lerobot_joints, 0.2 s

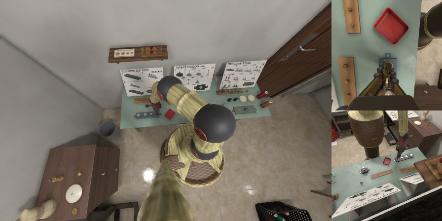R joints -27 16 85 60 0 18 120, 433 203 69, 1 0 -100, -100 5 -1, 1. Torso joints 413. Base. Camera 30 186 1128, 35 -6 -93, -17 -99 0
{"j1.pos": -26.6, "j2.pos": 15.7, "j3.pos": 85.4, "j4.pos": 59.9, "j5.pos": -0.1, "j6.pos": 18.5, "j7.pos": 119.9, "grip.pos": 1, "t1.pos": 413.1, "forward.pos": 0.0, "left.pos": 0.0, "turn_left.pos": 0.0}

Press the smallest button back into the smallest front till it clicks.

{"j1.pos": -27.1, "j2.pos": 16.3, "j3.pos": 85.6, "j4.pos": 59.8, "j5.pos": -0.8, "j6.pos": 17.9, "j7.pos": 122.3, "grip.pos": 0, "t1.pos": 413.0, "forward.pos": 0.0, "left.pos": 0.0, "turn_left.pos": 0.0}
